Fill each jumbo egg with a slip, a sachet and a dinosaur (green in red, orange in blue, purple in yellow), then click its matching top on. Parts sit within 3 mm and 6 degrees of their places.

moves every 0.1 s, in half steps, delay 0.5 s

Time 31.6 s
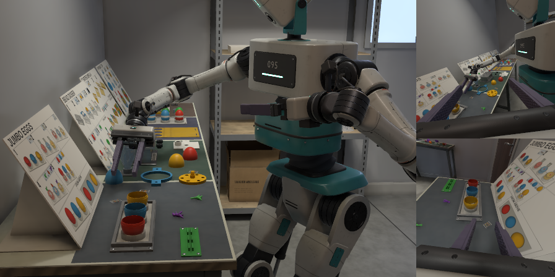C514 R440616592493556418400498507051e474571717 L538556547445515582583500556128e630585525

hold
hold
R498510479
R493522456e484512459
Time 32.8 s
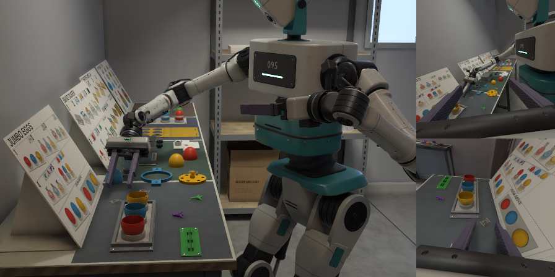C514 R437625586494556417400500508051e473575710 L538556547445515582583500556128e630585525

hold
hold
R502500499500500500460
R500500500500500500460
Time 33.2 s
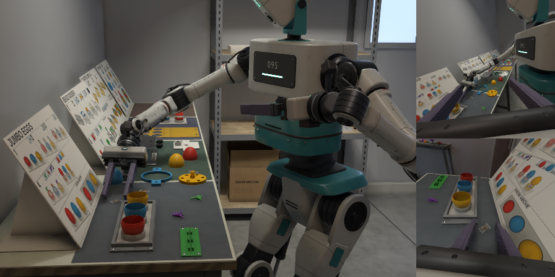C514 R436630577494556417400500508051e472579700 L538556547445515582583500556128e630585525

R500500500500500500460
hold
R500500500500500500460
hold
hold
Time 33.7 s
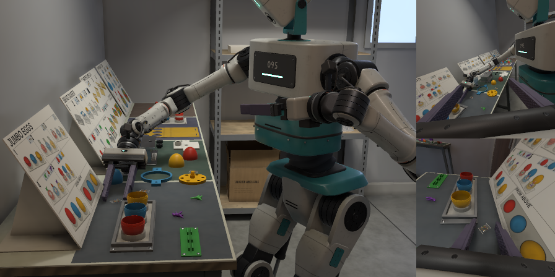C514 R436631577493556417400500508051e473579699 L538556547445515582583500556128e630585525

hold
R500496500
R500480500
R500460500
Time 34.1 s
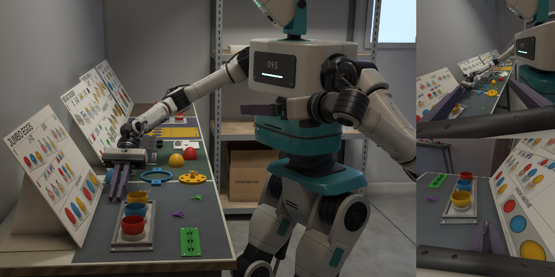C514 R436631577493556417400500508007e473579699 L538556547445515582583500556128e630585525

R501440506
R501432511
R501440511
R500456509
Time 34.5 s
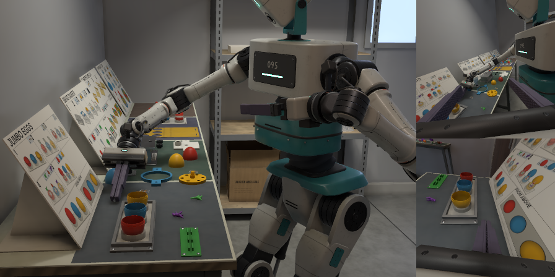C514 R436630577493556417400500508002e473579699 L538556547445515582583500556128e630585525

R501476506
R501492502500500500500
hold
hold
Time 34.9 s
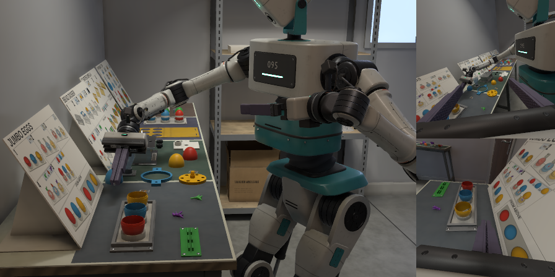C514 R436617578493556417400500509001e470574703 L538556547445515582583500556128e630585525

hold
hold
hold
hold
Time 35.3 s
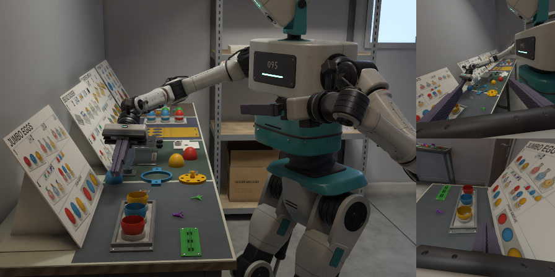C514 R436612580493556418400500508001e470571705 L538556547445515582583500556128e630585525

hold
hold
hold
hold
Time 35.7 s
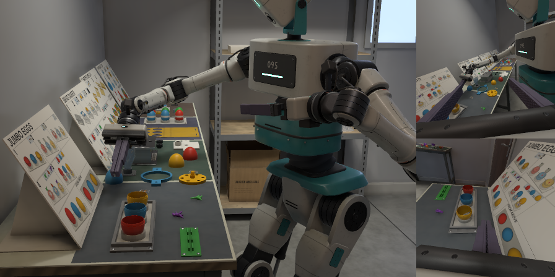C514 R436612580493556418400500508001e470571705 L538556547445515582583500556128e630585525

hold
hold
hold
hold
